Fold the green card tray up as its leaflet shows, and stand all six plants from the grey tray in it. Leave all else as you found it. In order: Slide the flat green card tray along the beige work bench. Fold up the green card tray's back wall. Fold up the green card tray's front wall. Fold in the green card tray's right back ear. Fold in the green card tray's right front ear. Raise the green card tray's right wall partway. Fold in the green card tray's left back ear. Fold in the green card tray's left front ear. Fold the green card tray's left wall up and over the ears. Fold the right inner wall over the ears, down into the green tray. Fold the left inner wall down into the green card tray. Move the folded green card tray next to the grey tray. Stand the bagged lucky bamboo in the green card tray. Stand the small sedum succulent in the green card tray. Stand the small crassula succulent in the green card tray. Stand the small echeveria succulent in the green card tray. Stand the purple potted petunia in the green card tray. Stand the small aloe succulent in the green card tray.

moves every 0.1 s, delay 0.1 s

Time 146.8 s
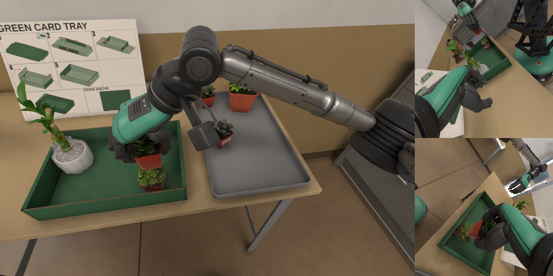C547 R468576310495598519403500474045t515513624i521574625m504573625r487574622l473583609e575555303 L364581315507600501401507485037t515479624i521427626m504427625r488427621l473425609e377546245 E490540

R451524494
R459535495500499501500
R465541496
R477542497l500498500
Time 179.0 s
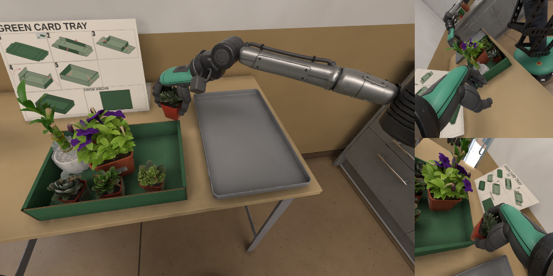C547 R476586356481598508408479533045t516514625i521575625m504574625r487575621l473573609e580543304 L364581314507600501401507485037t515479624i521427626m504427625r488427621l473425609e378546245 E490540

R475525466500487501500
R483528477500491501500
R492529489
R498530496e496510499
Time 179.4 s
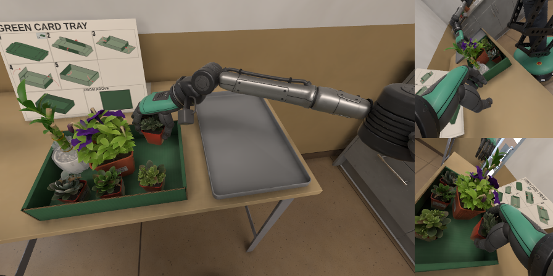C547 R465597342479598504404479516045t516514625i521575625m504574625r487575621l473573609e575549304 L364581314507600501401507485037t515479624i521427626m504427625r488427621l473425609e378546245 E490540

R500529498
R500523500
R500515500t499514498i500495499m500496499r501498500
R500507500t500505500i500498500m500499500r500499500
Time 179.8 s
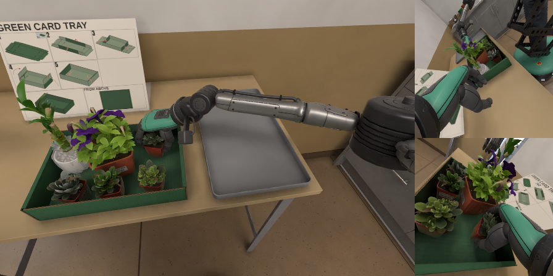C547 R465608341479598503403479515045t516514625i521575625m504574625r487575621l473573609e574554303 L364581314507600501401507485037t515479624i521427626m504427625r488427621l473425609e378546245 E490540

Rt500499500i500501500m500501500r500501500l500501500
Rt500499500i500501500m500501500l500502500
Rt500498500i500502500m500502500r500502500l500503500
Rt500498500i500502500m500503500r500503500l500503500
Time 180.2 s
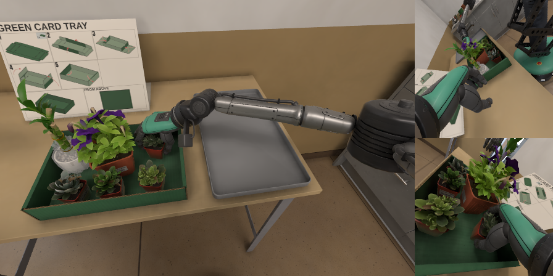C547 R464610341479598503403479515049t516512625i521577625m504576625r487577621l473573609e573555303 L364581314507600501401507485037t515479624i521427626m504427625r488427621l473425609e378546245 E490540

Rt500495500i500506500m500507500r500506500l500507500
Rt500492500i500511500m500511500r500510500l500513501
Rt500495500i500512500
Ri500506500l501505500
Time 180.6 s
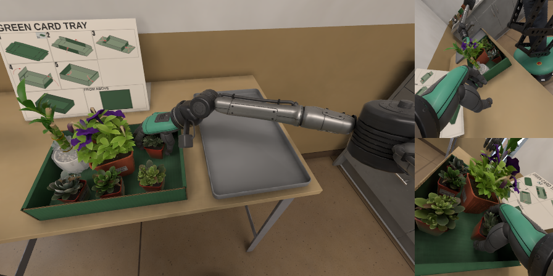C547 R465610341479598503403479515060t516508625i521583625m504583625r487583621l472582610e573555303 L364581314507600501401507485037t515479624i521427626m504427625r488427621l473425609e378546245 E490540

Ri500501500r500502500l500502499
Rt499501500i500498500
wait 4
R501499500
hold
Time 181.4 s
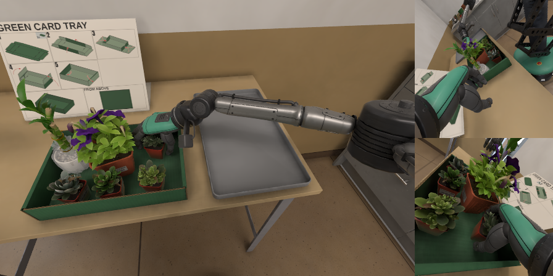C547 R465610341479598503403479515067t515506625i521588625m504588625r487588621l473586610e573555303 L364581314507600501401507485037t515479624i521427626m504427625r488427621l473425609e378546245 E490540

hold
hold
R503484499
R506469499
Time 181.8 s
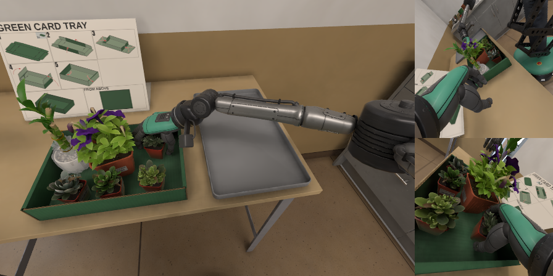C547 R465610341479598503403479515067t515506625i521588625m504588625r487588621l473586610e573555303 L364581314507600501401507485037t515479624i521427626m504427625r488427621l473425609e378546245 E490540

R508462499
R509464498
R513465497499501499500e514481499
R520467496499502499500
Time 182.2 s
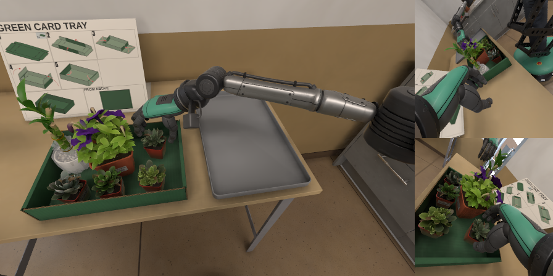C547 R468594341479598504404479516067t515506625i521588625m504588625r487588621l473586610e578549303 L364581314507600501401507485037t515479624i521427626m504427625r488427621l473425609e378546245 E490540

R534470492499504499500
R547474488499506499500
R555476487499507499500
R556477487498508499500
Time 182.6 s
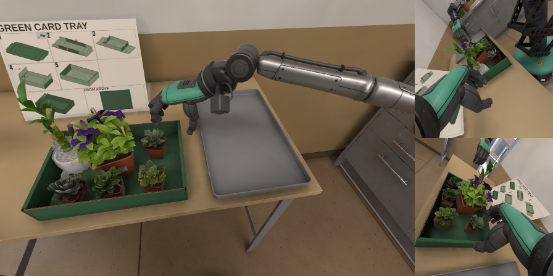C547 R484582337481598504405480523067t515506625i521588625m504588625r487588621l473586610e591542298 L364581314507600501401507485037t515479624i521427626m504427625r488427621l473425609e378546245 E490540

R556477489497514497500e543482465
R555478490497520496500
R554479492496523496500
R552480493496524496500
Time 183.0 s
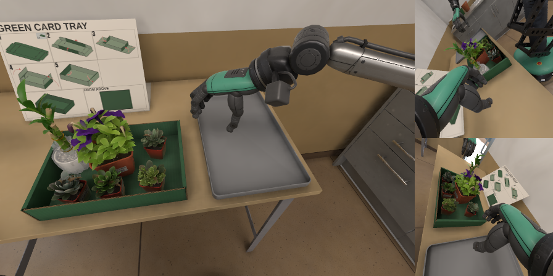C547 R508573332485599505412484545067t515506625i521588625m504588625r487588621l473586610e610536283 L364581314507600501401507485037t515479624i521427626m504427625r488427621l473425609e378546245 E490540

R549481494496524495500
R544483495497521495500
R527490497498513497500
hold
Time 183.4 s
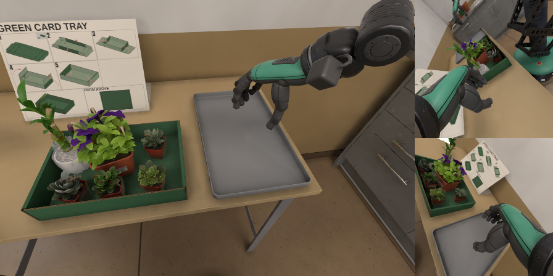C547 R528565329492600505430491571067t515506625i521588625m504588625r487588621l473586610e620532268 L364581314507600501401507485037t515479624i521427626m504427625r488427621l473425609e377546245 E490540

hold
hold
hold
R501499500
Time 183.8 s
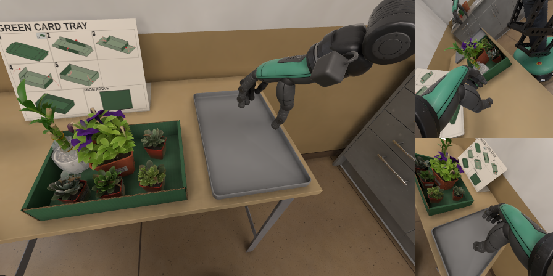C547 R528565329492600504431492572067t515506625i521588625m504588625r487588621l473586610e621532266 L364581314507600501401507485037t515479624i521427626m504427625r488427621l473425609e378546245 E490540

hold
hold
hold
hold
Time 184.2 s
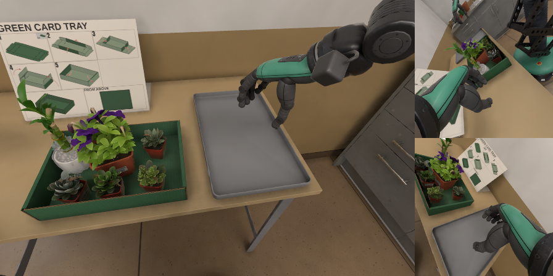C547 R529565329492600504431492572067t515506625i521588625m504588625r487588621l473586610e621532266 L364581314507600501401507485037t515479624i521427626m504427625r488427621l473425609e378546245 E490540

hold
hold
hold
hold
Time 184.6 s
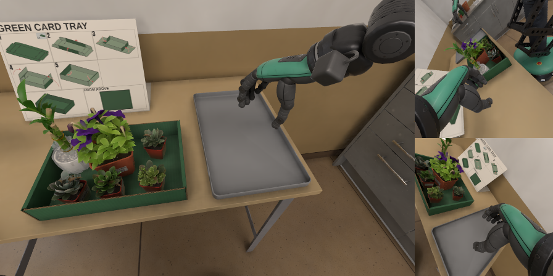C547 R529565329492600504431492572067t515506625i521588625m504588625r487588621l473586610e621532266 L364581314507600501401507485037t515479624i521427626m504427625r488427621l473425609e378546245 E490540

done
